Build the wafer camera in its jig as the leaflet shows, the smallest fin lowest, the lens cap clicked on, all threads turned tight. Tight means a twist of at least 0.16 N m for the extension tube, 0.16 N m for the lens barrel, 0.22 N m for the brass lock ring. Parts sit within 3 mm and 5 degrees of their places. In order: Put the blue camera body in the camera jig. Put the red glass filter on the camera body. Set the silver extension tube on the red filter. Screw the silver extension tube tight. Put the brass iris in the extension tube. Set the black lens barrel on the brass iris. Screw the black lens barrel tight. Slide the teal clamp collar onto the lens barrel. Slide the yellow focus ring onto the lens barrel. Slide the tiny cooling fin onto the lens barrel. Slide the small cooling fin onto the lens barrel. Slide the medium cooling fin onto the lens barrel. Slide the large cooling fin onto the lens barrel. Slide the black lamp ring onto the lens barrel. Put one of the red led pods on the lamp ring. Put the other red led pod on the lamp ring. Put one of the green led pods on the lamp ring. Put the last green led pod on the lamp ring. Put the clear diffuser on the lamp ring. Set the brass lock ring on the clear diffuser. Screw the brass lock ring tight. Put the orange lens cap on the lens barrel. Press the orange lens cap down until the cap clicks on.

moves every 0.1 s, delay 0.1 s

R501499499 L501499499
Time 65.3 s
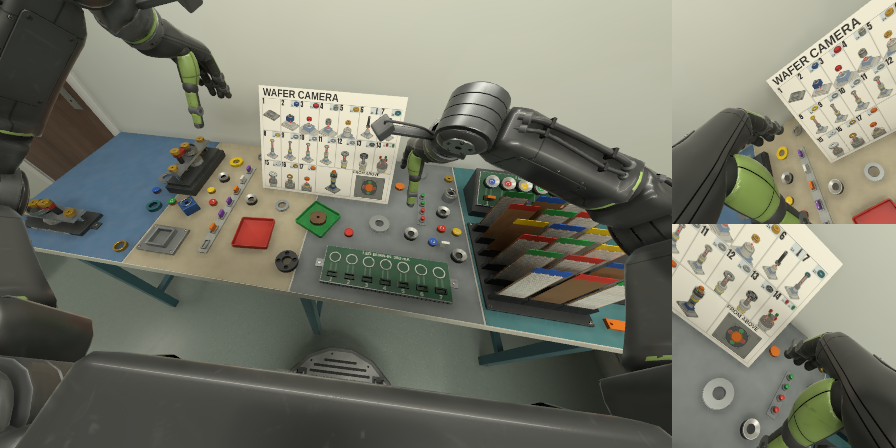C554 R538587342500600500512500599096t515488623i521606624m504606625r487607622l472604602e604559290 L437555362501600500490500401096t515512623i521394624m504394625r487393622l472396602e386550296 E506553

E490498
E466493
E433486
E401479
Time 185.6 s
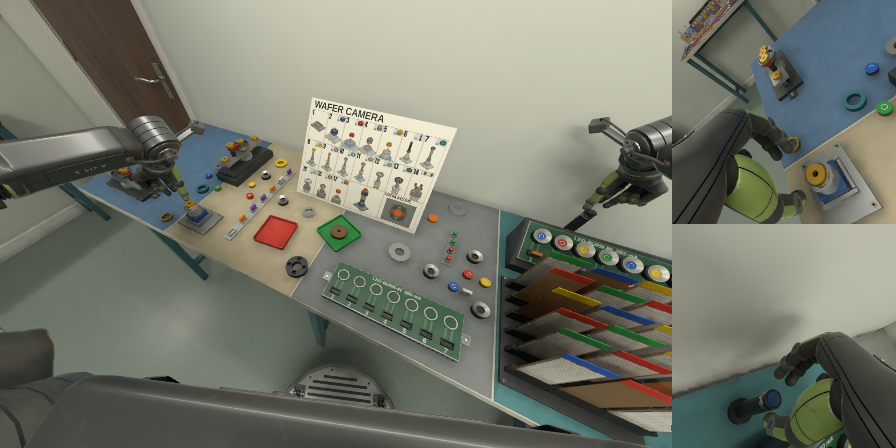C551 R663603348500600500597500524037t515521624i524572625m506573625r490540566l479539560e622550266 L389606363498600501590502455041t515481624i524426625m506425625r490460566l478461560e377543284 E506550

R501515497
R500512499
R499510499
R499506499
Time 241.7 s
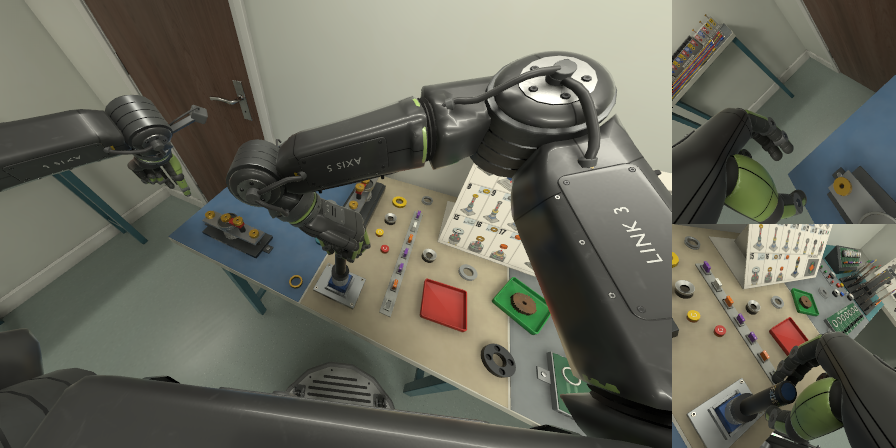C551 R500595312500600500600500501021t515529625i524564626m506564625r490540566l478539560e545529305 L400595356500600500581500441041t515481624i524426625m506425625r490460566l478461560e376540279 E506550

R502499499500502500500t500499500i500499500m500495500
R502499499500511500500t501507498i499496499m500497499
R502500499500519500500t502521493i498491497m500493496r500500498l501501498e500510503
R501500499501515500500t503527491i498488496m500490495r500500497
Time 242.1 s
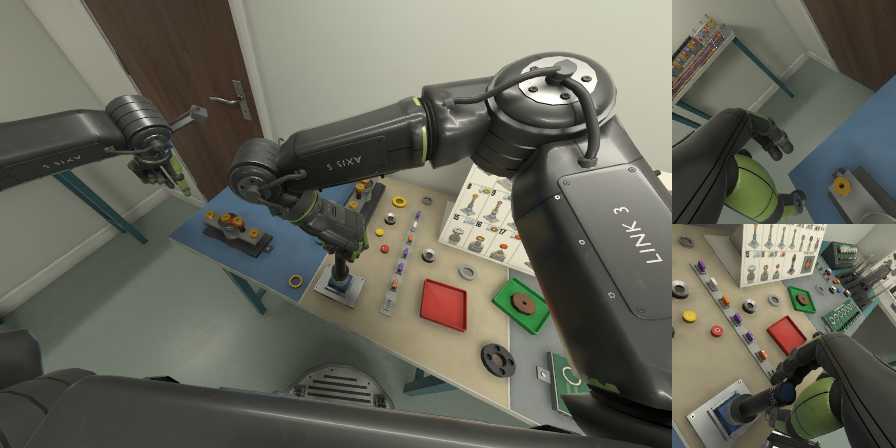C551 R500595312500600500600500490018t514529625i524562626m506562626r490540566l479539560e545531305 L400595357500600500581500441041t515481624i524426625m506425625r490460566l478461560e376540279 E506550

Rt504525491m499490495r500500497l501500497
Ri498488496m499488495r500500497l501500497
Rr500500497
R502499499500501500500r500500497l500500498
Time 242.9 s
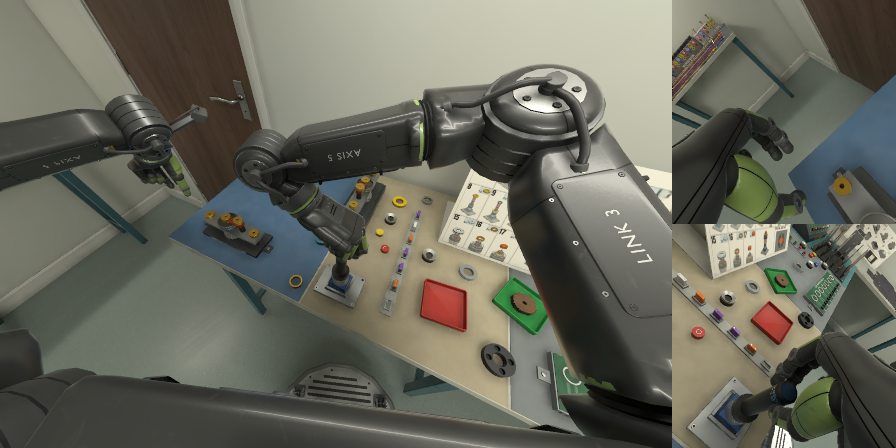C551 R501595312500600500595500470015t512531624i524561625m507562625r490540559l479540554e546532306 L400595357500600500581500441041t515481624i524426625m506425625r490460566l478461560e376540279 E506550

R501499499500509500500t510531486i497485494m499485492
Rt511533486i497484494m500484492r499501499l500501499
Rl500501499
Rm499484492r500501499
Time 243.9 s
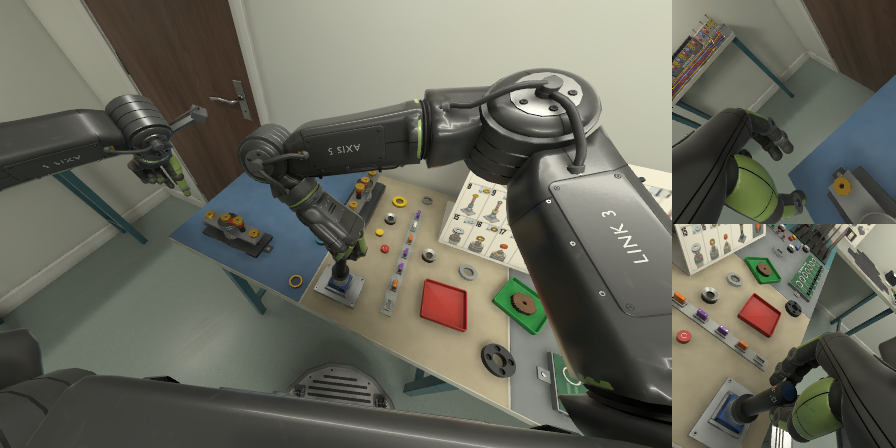C551 R501595312500600500592500460019t511529624i526562625m507563625r490542557l478541551e546532306 L400595356500600500581500441041t515481624i524426625m506425625r490460566l478461560e376540279 E506550

Rt504491500i499508500m500507500r500499506l501498505
Rt503496500i499505500m499504500l500499504
Rm499500500
Rt500502500i499500500r500500502l500500502
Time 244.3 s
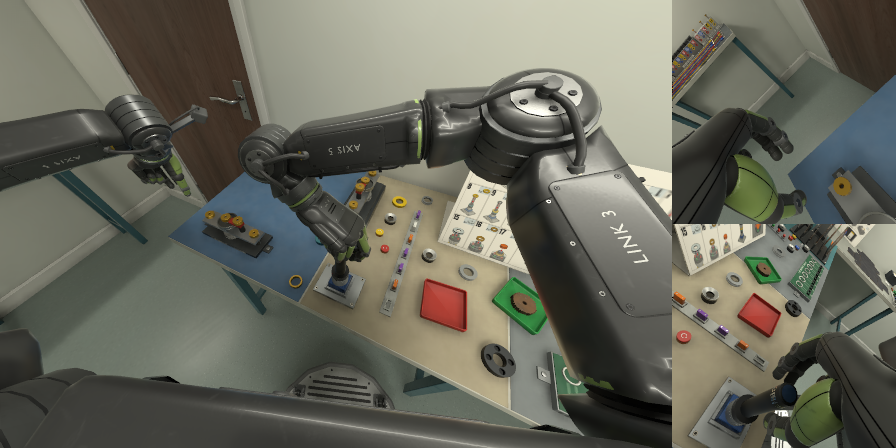C551 R501595312500600500592500460036t514521624i525571625m507572625r490540562l478540556e546532306 L400595356500600500581500441041t515481624i524426625m506425625r490460566l478461560e376540279 E506550

Rt500501500r500500502
hold
Rr500500502l500500501
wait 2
R501494498l501499501
R501488498
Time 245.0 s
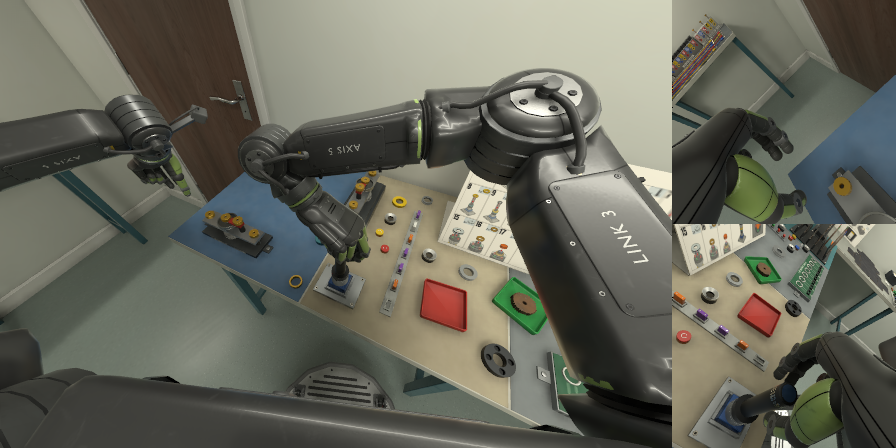C551 R501595312500600500592500460035t515522624i524572625m506571625r490540566l478540559e546532306 L400595356500600500581500441041t515481624i524426625m506425625r490460566l478461560e376540279 E506550

R501481498
R500477496e498485495
R499473493e495476491
R498472491e494473489
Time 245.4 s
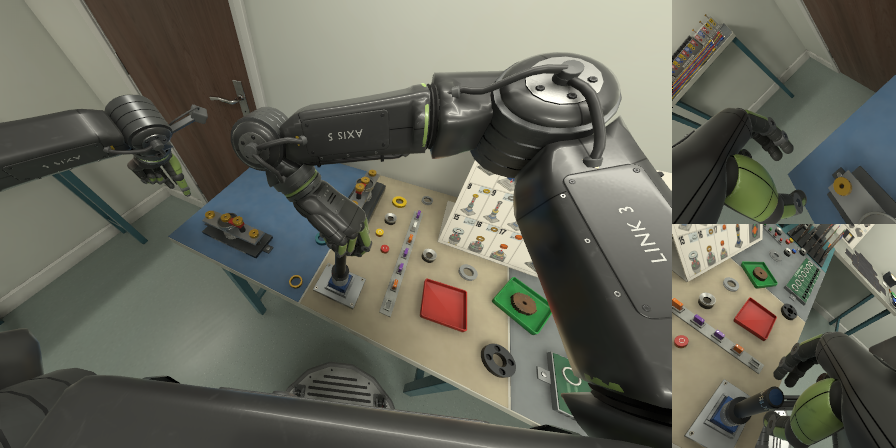C551 R500588311500600500592500460035t515522624i524572625m506571625r490540566l479539559e546528304 L400595356500600500581500441041t515481624i524426625m506425625r490460566l478461560e376540279 E506550

R499482493e495484493
R500493497
R501499499
hold
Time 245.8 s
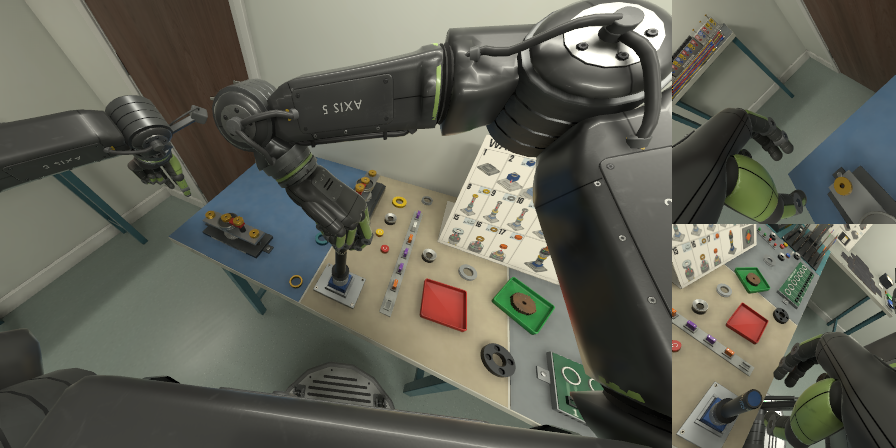C551 R499581309500600500592500460035t515522624i524572625m506571625r490540566l479539559e545521302 L400595357500600500581500441041t515481624i524426625m506425625r490460566l478461560e376540279 E506550

hold
Rt500497501i499505501m500496498
Rt500486502i497516502m499483487
Rt500475501i495525501m499474469
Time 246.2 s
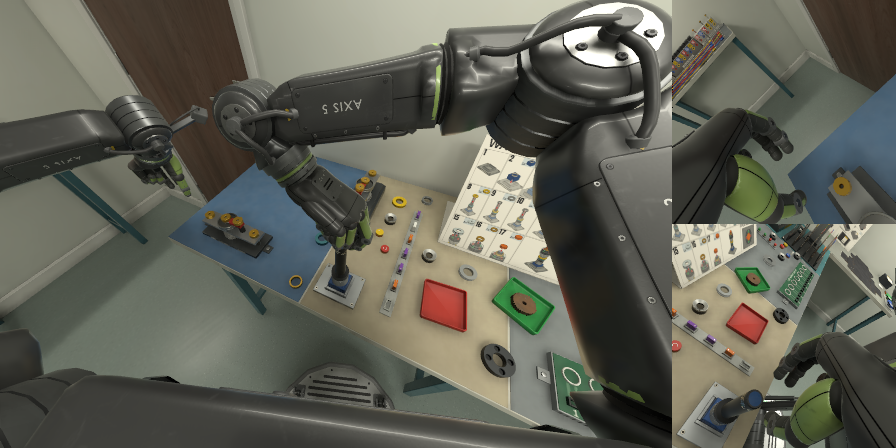C551 R499581309500600500592500460037t514520625i523575626m506569624r490540566l479539559e545521301 L400595356500600500581500441041t515481624i524426625m506425625r490460566l478461560e376540279 E506550

Rt501472498i495524498m500478460
Rt500479497i494518496m501490469
Rt500489497m501498481
Rm501500491
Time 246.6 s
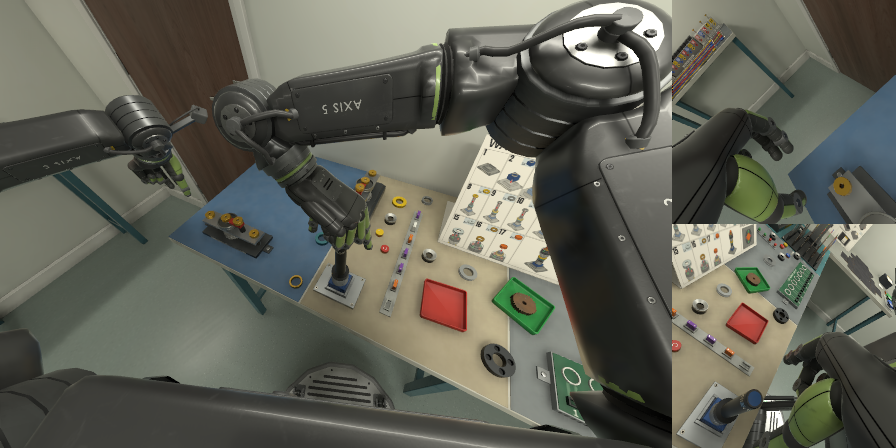C551 R499581309500600500592500460068t515490624i516602625m506543581r490540566l479539559e545521301 L400595356500600500581500441041t515481624i524426625m506425625r490460566l478461560e376540279 E506550

Rm500500495
R501499499500499500500t500509502i500494502
R500502504500492500500t500516502i500489502
R498506509500484500500t500515501i500488501e491502500
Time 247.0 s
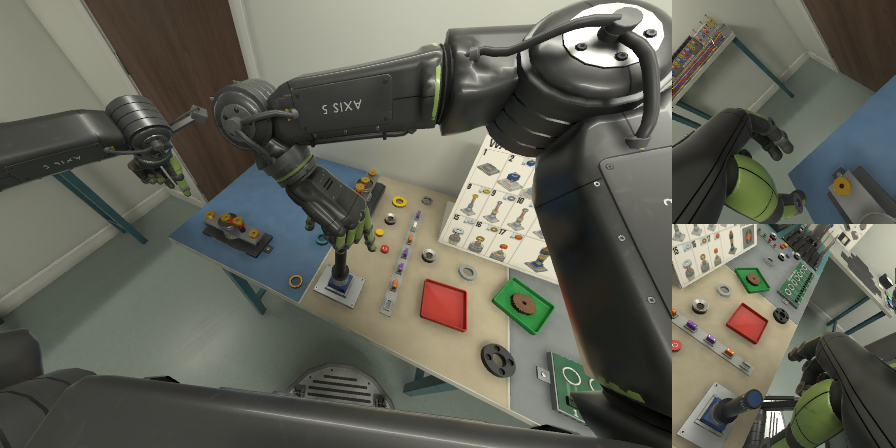C551 R499581309500600500593500462065t515493624i515602625m506543574r490540566l479539559e545521302 L400595356500600500581500441041t515481624i524426625m506425625r490460566l478461560e376540279 E506550

R495510516500473500500t500511500i500489500e489503500
R493512522500464500500t500509499i500490499e491505501
R493514524500460500500t500505500i500491500
R493515525500459500500t500504500i500495500e503515506
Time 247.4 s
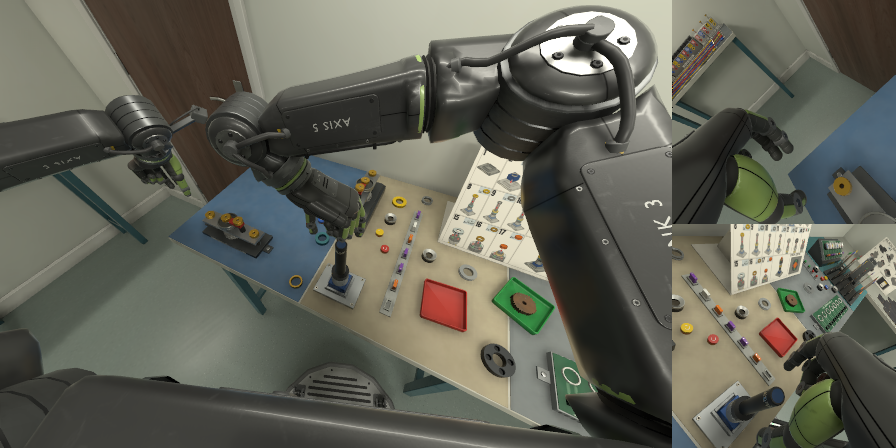C551 R497586317501600500600499505041t515509624i515586625m506543574r490540566l479539559e542523302 L400595357500600500581500441041t515481624i524426625m506425625r490460566l478461560e376540279 E506550

R493514525501458500500t500504500i500497500e509516507
R493515525501458501500t500508500i500494500m500500498r500500498l500500499e514517508
R492514525501458501500t500501500i500497500m500501500r499500500l500500501e519521509
R492515525501458501500t500498500i500501500l500500501e524526509
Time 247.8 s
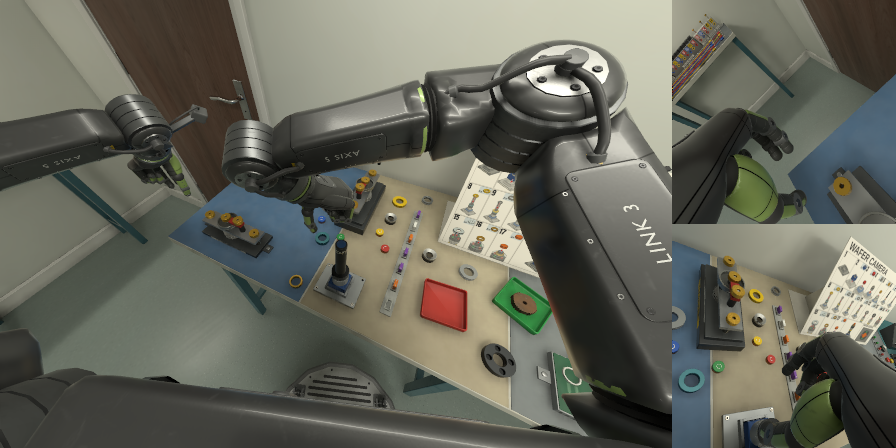C551 R493592329501600500578499562032t515515624i515580625m506543573r490540565l479539559e548531305 L400595357500600500581500441041t515481624i524426625m506425625r490460566l478461560e376540279 E506550

R493515525501458501500m500500501r500500501l500500501e527525507
R493516524501458501500e529524505
R493518522501458501500e529522503
R494522519501458501500
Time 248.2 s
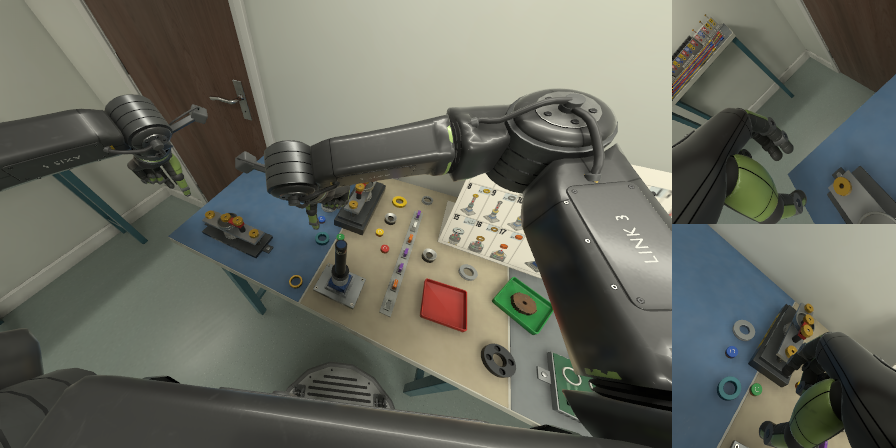C551 R490598339501600501534499594036t515512624i515582625m506544574r490540566l479539560e557538307 L400595356500600500581500441041t515481624i524426625m506425625r490460566l478461560e376540279 E506550

R496525515501458501500
R498527511500458502500
R499528507500458502500
R500529503501460502500
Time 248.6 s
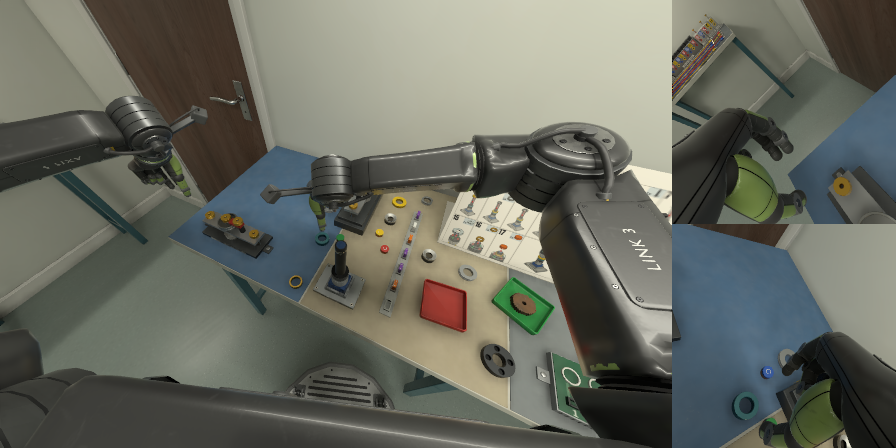C551 R488610346500600501472499596037t515512624i515582625m506544574r490540566l479539560e569547307 L400595356500600500581500441041t515481624i524426625m506425625r490460566l478461560e376540279 E506550

R501528500501470502500
R501524499501481502500
R501514499500490501500
hold
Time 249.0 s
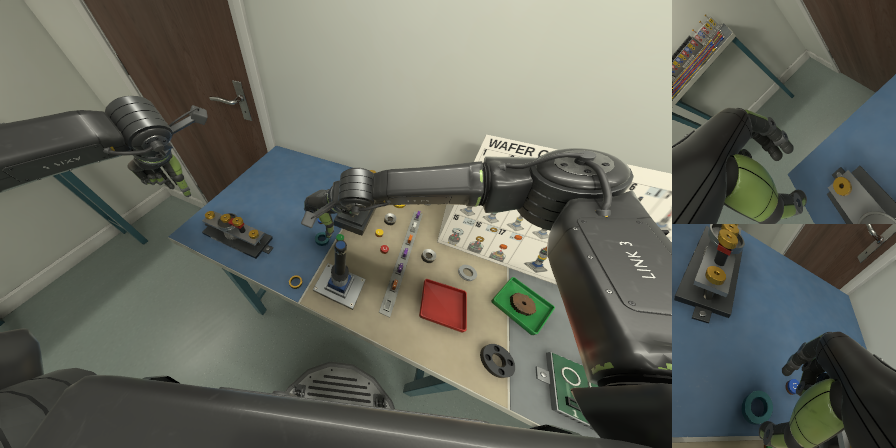C551 R487623347499600501431498572037t515512624i515582625m506544574r490540566l479539560e575555306 L400595356500600500581500441041t515481624i524426625m506425625r490460566l478461560e375540279 E506550

hold
hold
R503509498
R505519498
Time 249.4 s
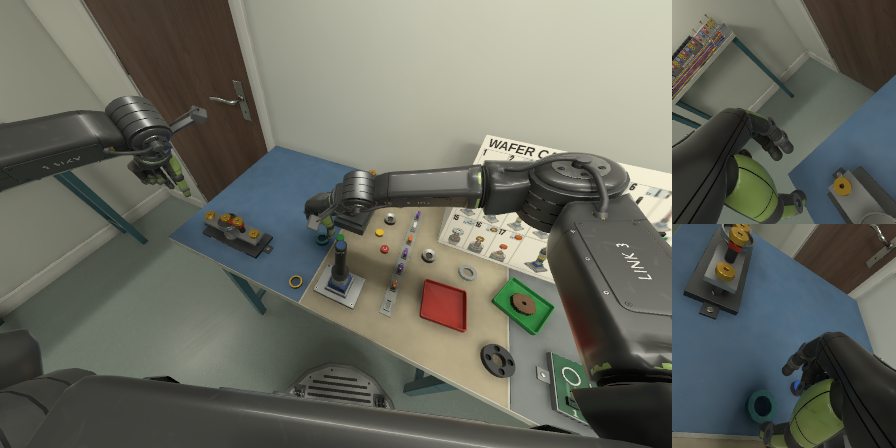C551 R487623347498600501430498571037t515512624i515582625m506544574r490540566l479539560e575556306 L400595356500600500581500441041t515481624i524426625m506425625r490460566l478461560e376540279 E506550

R504521499
R502516499
R500513498
R500509499
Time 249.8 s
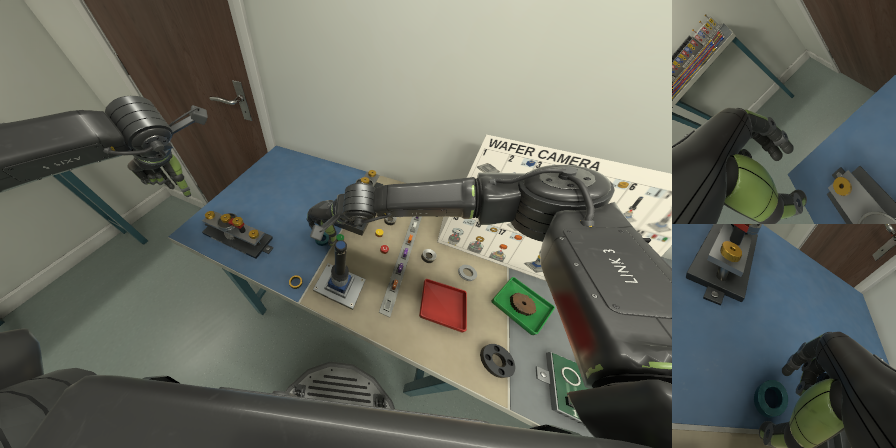C551 R489632347499600501430498572037t515512624i515582625m506544574r490540566l479539560e575561305 L400595356500600500581500441041t515481624i524426625m506425625r490460566l478461560e375540279 E506550

R501506499
R501503499
R501501499
hold
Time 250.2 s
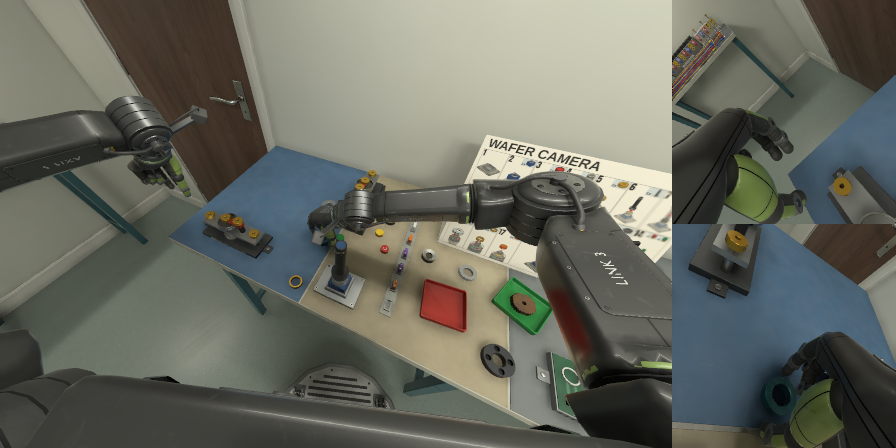C551 R489635347499600501430498571037t515512624i515582625m506544574r490540566l479539560e575562305 L400595356500600500581500441041t515481624i524426625m506425625r490460566l478461560e375540279 E506550

hold
R501500498
R501501498
R501501499
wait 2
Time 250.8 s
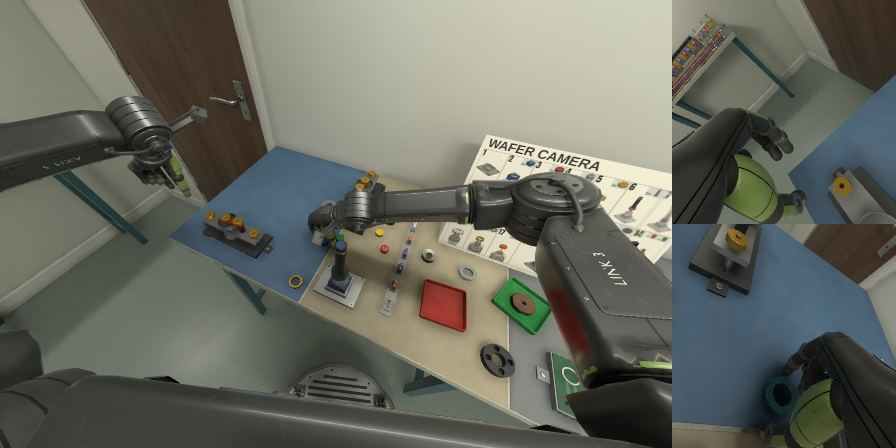C551 R488635347499600501430498571037t514511624i515582625m506544574r490540566l479539560e575562306 L400595356500600500581500441041t515481624i524426625m506425625r490460566l478461560e375540279 E506550

R501499499t501506500i500495500
R501498499
Ri500495500
R501498499t500504500i500495500
Rt500503500i500495500
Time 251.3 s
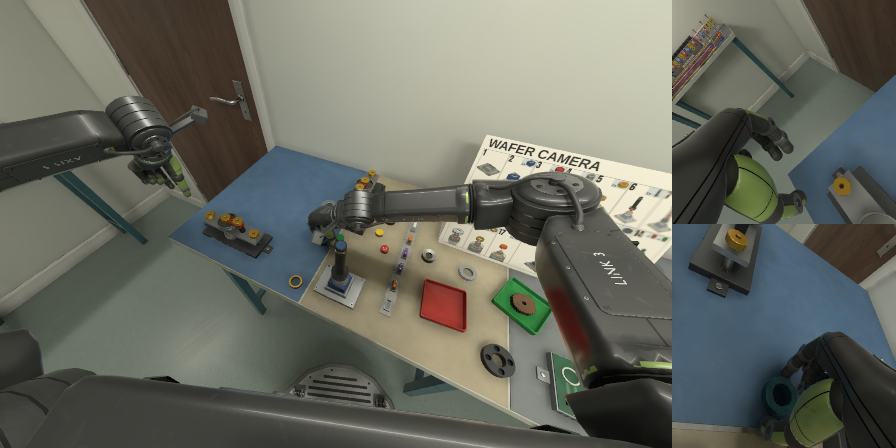C551 R488635347499600501430498571029t515517624i515577625m506544574r490540566l479539560e575562305 L400595356500600500581500441041t515481624i524426625m506425625r490460566l478461560e375540279 E506550

Rt500503500i500495500
Rt500504500i500495500
Rt500504500i500495500
Rt500502499i500497499
Rt500508498i501492498m500500498r500500498l500500498
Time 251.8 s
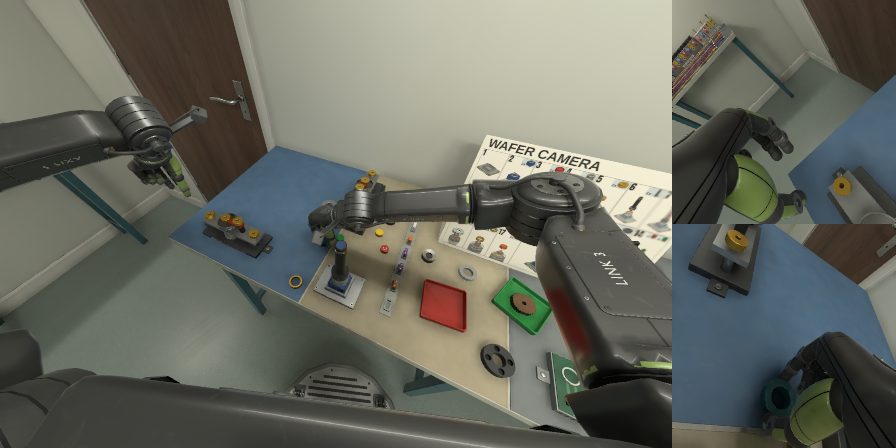C551 R488635347499600501430498571023t515520625i515573626m506543574r490540566l479539560e575562305 L400595356500600500581500441041t515481624i524426625m506425625r490460566l478461560e375540279 E506550

Rt500513497i501487497m500500497r500500497l501500497
Rt501514497i502487497m500500497
R501497499t501514497i501486497m500500497r500500497l501501497
R501490499t501514498m500500497r500500497
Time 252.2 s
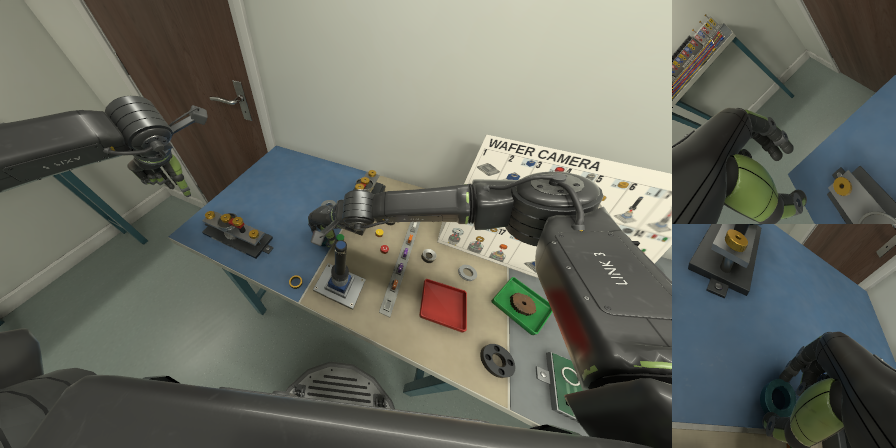C551 R489635347499600501430498572022t515521624i516571625m506544571r490540563l479539557e575562305 L400595356500600500581500441041t515481624i524426625m506425625r490460566l478461560e375540279 E506550

R501481498m500500497l500500498
R502467497m500500497r500500497l500500498
R503456495
R507451488m500500497r500501497l500501498
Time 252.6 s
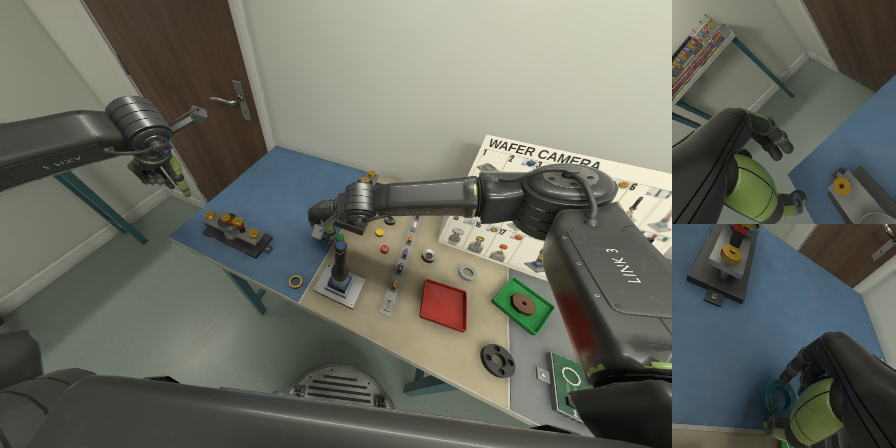C551 R489625346498600501430498572022t515521624i515571625m506544567r490540560l479540554e577554305 L400595356500600500581500441041t515481624i524426625m506425625r490460566l478461560e375540279 E506550

R512451480
R516454472m500500497l500501498
R518457467m500501498r499501498
R520460465e521473484
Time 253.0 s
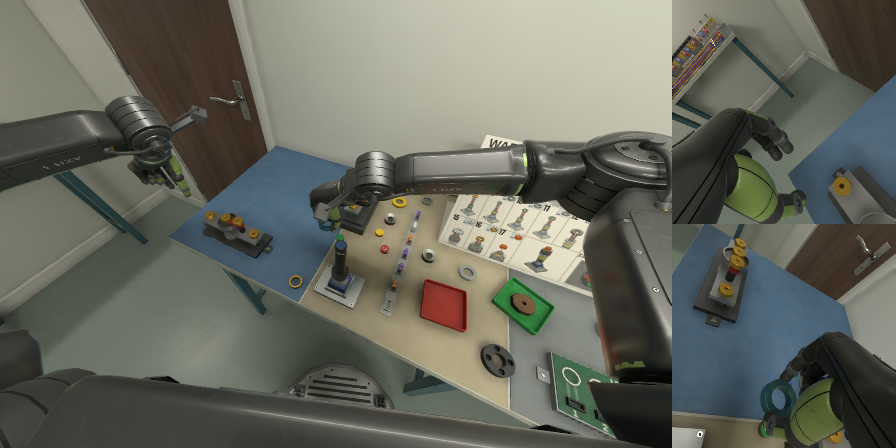C551 R493607339498600502430497572022t515521624i515571625m506544565r490541558l479541552e584544302 L400595356500600500581500441041t515481624i524426625m506425625r490460566l478461560e376540279 E506550

R520461464e522472481
R520462463
R519465465
R516480473499500499500
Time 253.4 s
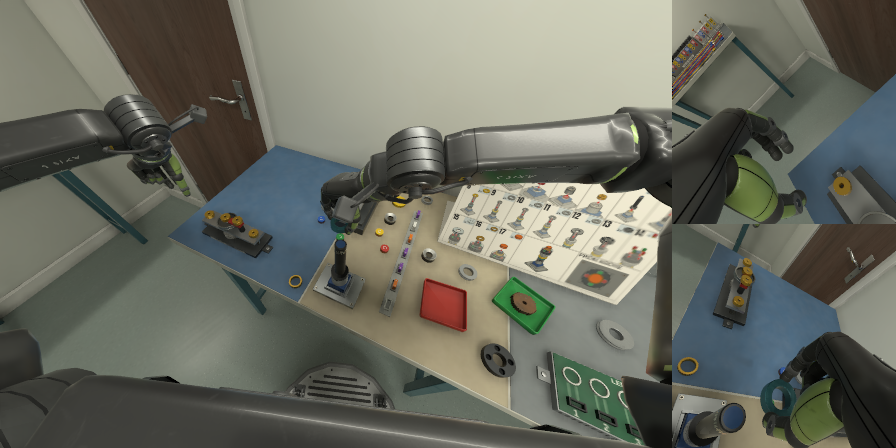C551 R501589324498600502430497572022t515521624i515571625m506545563r490542556l478541551e594533294 L400595356500600500581500441041t515481624i524426625m506425625r490460566l478461560e375540279 E506550

R511496482
R505502491
hold
hold
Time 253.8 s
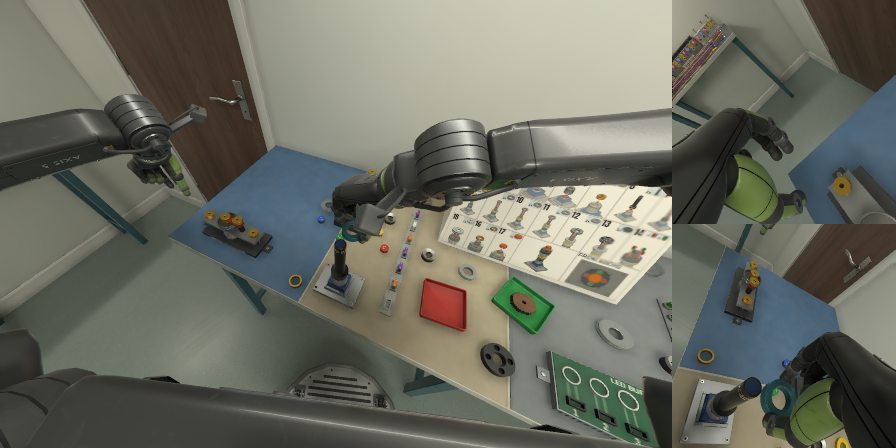C551 R505585316498600501430498572022t515521624i515571625m506545563r490542556l478541551e599530289 L400594357500600500581500441041t515481624i524426625m506425625r490460566l478461560e375540279 E506550

hold
R496501496497500504500
R491503493494500507500
R491504492493500507500
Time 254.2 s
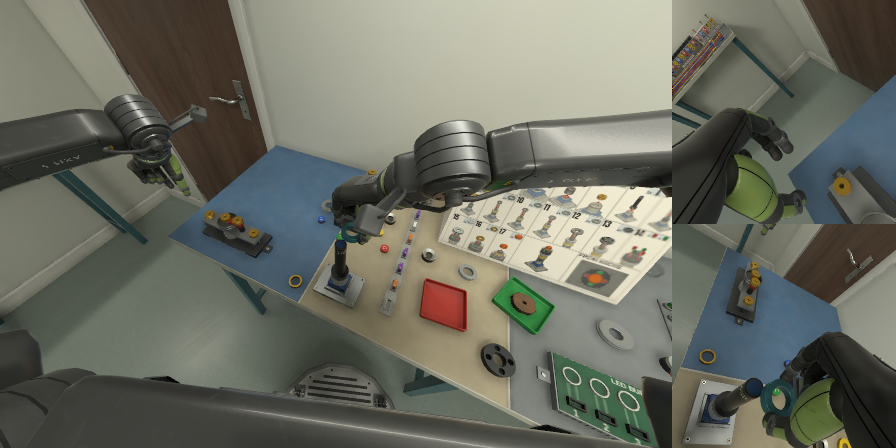C551 R504585315495600498430498572022t515521624i515571625m506545563r490542556l478541551e599532290 L400595357500600500581500441041t515481624i524426625m506425625r490460566l478461560e375540279 E506550

R493505493495500505500
R496504494497500503500
R498503495
R499501496501500500500
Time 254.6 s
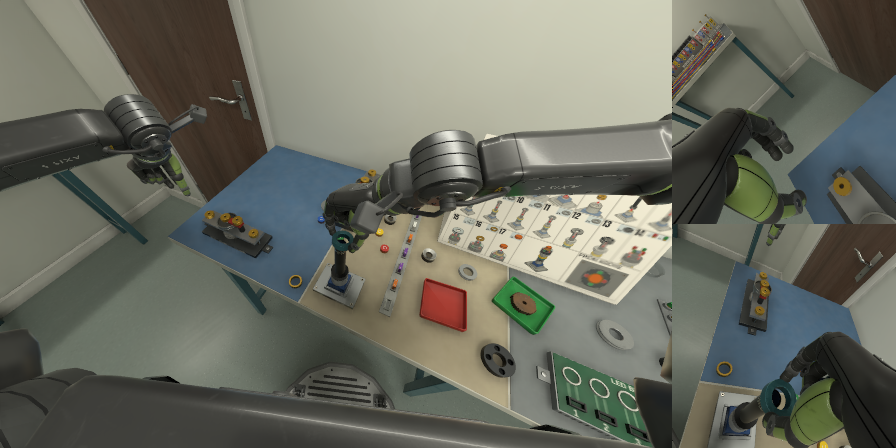C551 R501587312489599492430498572022t515521624i515571625m506545563r490542556l478541551e599534291 L400595357500600500581500441041t515481624i524426625m506425625r490460566l478461560e375540279 E506550

R499501497502500499500
R499502497504500496500
R500502497505500494500
R500500498504500496500
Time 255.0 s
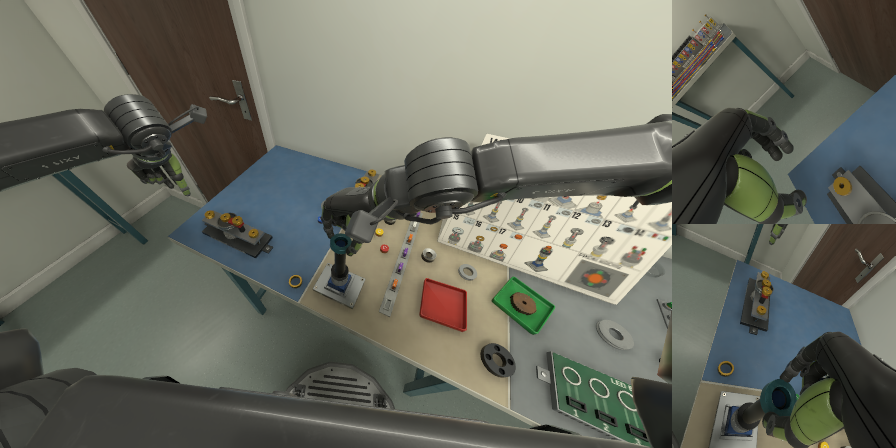C551 R500589312493600495430498572022t515521624i515571625m506545563r490542556l478541551e596533293 L400595357500600500581500441041t515481624i524426625m506425625r490460566l478461560e375540279 E506550

hold
hold
R502502499499500502500
R502506499497500503500
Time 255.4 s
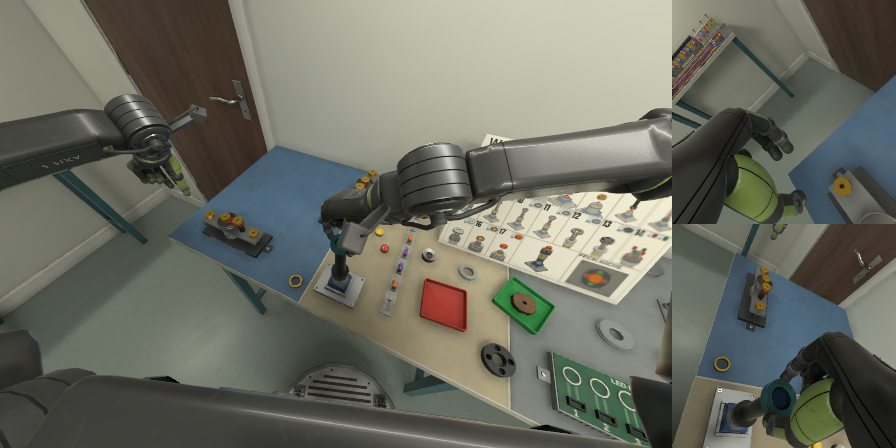C551 R500589312495600498430498572022t515521624i515571625m506545563r490542556l478541551e596532293 L400595357500600500581500441041t515481624i524426625m506425625r490460566l478461560e375540279 E506550

R502509500495500505500
R502510501494500507500
R503512500493500508500
R503513500492500508500
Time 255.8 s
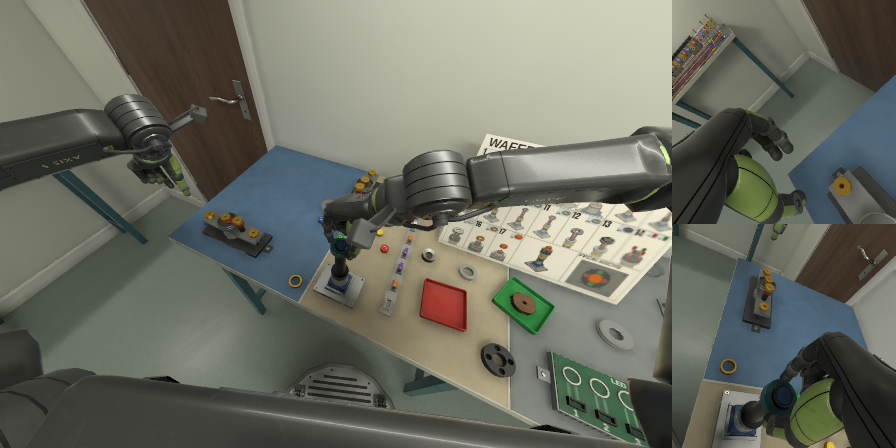C551 R500593312488599491430498572022t515521624i515571625m506545563r490542556l478541551e599538292 L400595357500600500581500441041t515481624i524426625m506425625r490460566l478461560e375540279 E506550

R502514501491500509500
R502515501490500510500e510519495
R503516501490500510500
R503517500491500510500
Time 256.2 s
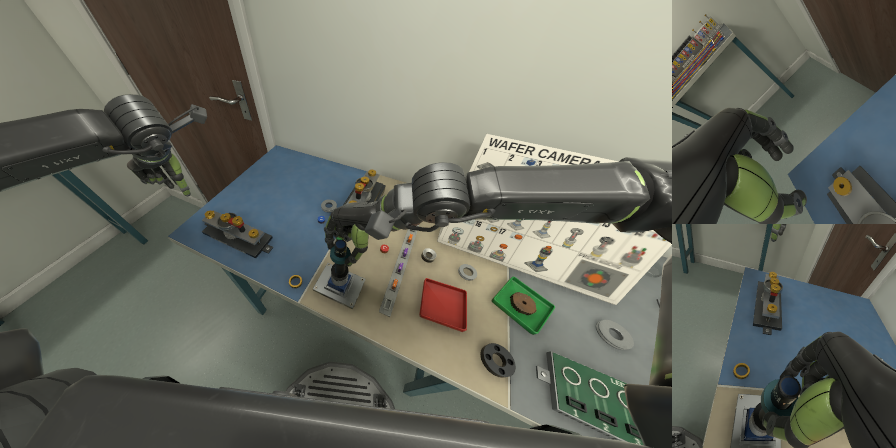C551 R500600312473593476430498572022t515521624i514571625m506545563r490542556l478541551e605549289 L400595357500600500581500441041t515481624i524426625m506425625r490460566l478461560e375540279 E506550

R502518500494500507500
R501518499497500504500
R501517499498500502500
R501515499
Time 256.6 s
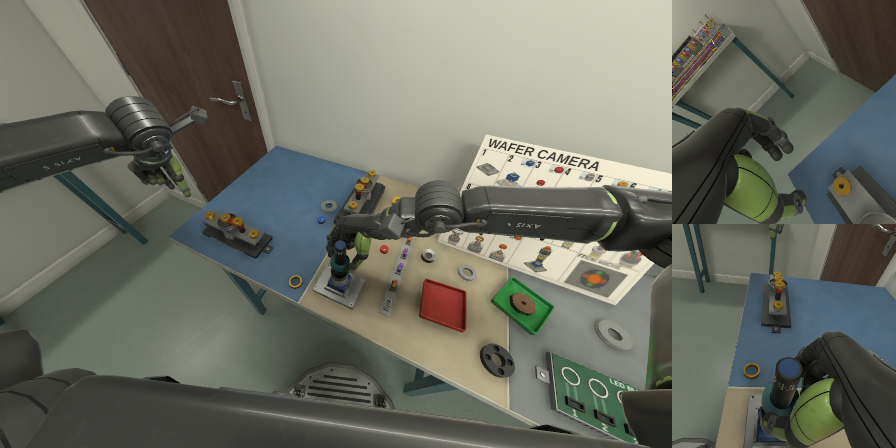C551 R500607312466589469430498572022t515521624i514571625m506545563r490542556l478541551e606555288 L400595357500600500581500441041t515481624i524426625m506425625r490460566l478461560e375540279 E506550

R500510499
R500507498
R501505498
R501505499
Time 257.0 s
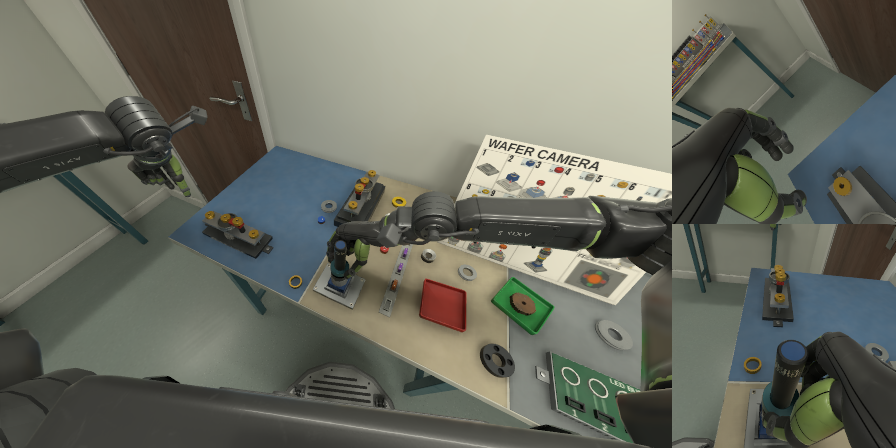C551 R500613312465588468430498572022t515521624i514571625m506545563r490542556l478541551e606558288 L400595357500600500581500441041t515481624i524426625m506425625r490460566l478461560e375540279 E506550

R501504499
R500503498
hold
R501500499t500514497m500501499r500502499l500501499
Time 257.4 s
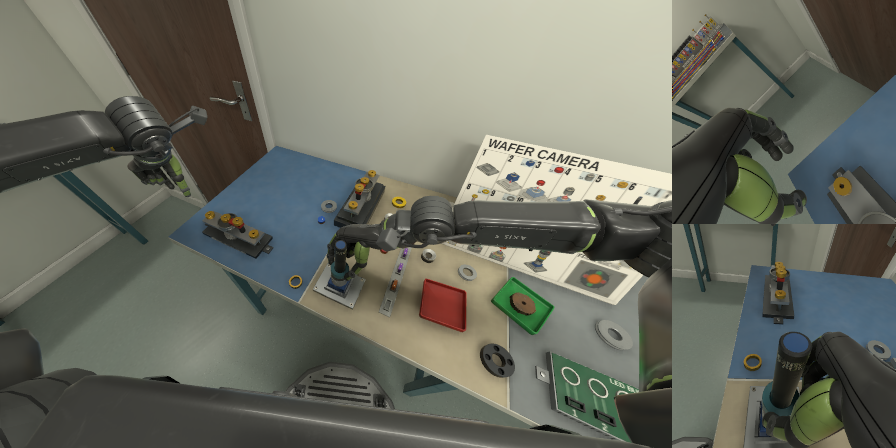C551 R500615312465588468430498572022t515521624i514571625m506545563r490542556l478541551e606559288 L400595357500600500581500441041t515481624i524426625m506425625r490460566l478461560e375540279 E506550

hold
hold
R501500499
R501501499
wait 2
Rt500510498i502490498
R501500499t500503500i501496500
Rt500499500i500501500
Rt500497500i499503500
Rt500495500i500505500
R501498499t500492500i500508500m500499505r500498504l500498504
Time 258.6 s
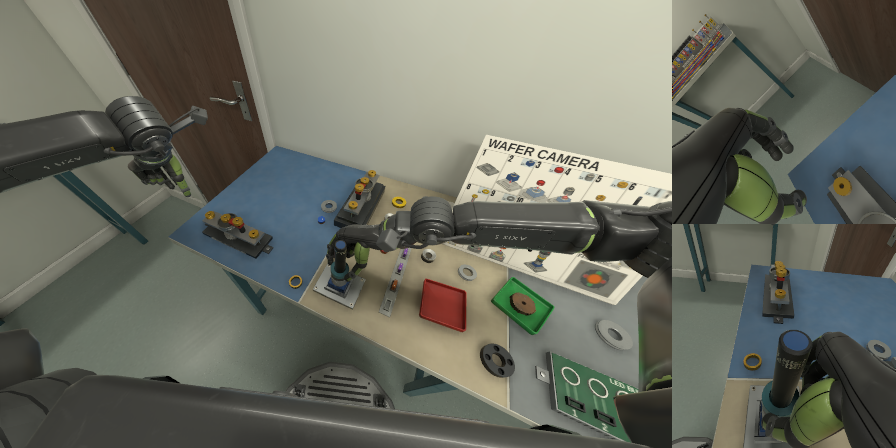C551 R500615312465588468430499572026t515519624i515573625m506546562r490543555l478542551e606560288 L400595357500600500581500441041t515481624i524426625m506425625r490460566l478461560e375540279 E506550

R503495502t500495500i500506500m500499506l500499503
R507491506501500500500m500500506r500498507l501498505
R512487510503500498500i500501500m500500506r500499503l501499502
R516483513506500494500m500499505r500500502l500500502e504481497 Le501500501
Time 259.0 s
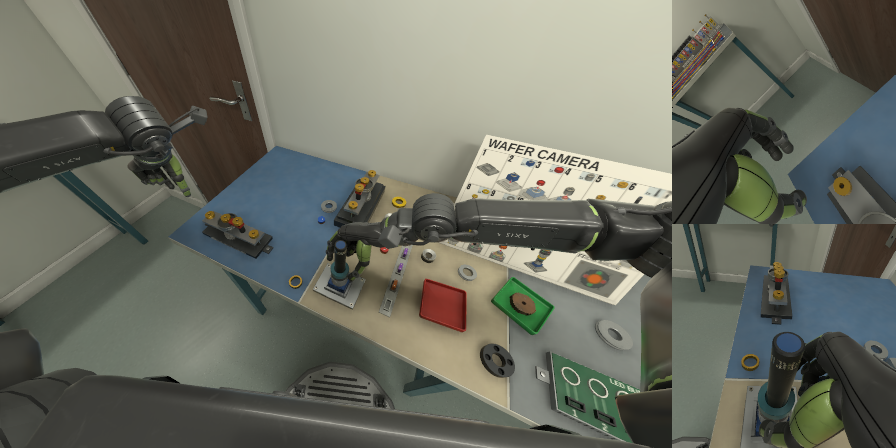C551 R502614313465588469430498572035t515513624i515581625m506545568r490541560l478540554e607558288 L400595357500600500581500441041t515481624i524426625m506425625r490460566l478461560e375540279 E506550

R519479517509500490500m500499504r500500502l500500502
R519478517511500489500
R512485511508500493500m500500501r500500502
R505495503m500500501r500500502l500500502
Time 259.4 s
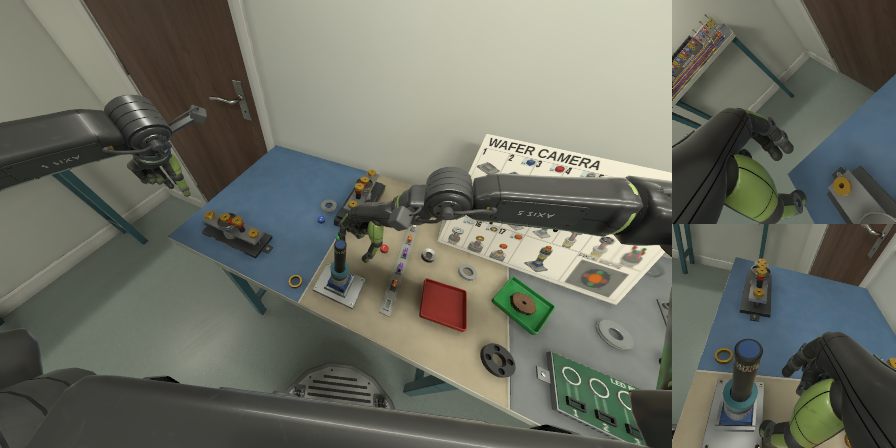C551 R509605321476595480430498572035t515513624i515581625m506544573r490541563l478540557e608549286 L400595357500600500581500441041t515481624i524426625m506425625r490460566l478461560e375540279 E506550

hold
Rr500500502l501500501
R503500499500501500500t500496500i500504500r500499501l501500501
R510504503501504499500l501499501
